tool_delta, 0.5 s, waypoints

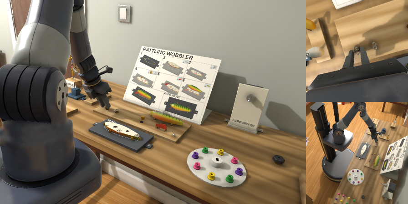R -179 386 851, 30 90 32, 84 -9 -53, 21. Base. Camera 421, 3 38 92, 100 -9 0

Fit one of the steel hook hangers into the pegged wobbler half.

R500500500500500500498 B500500500
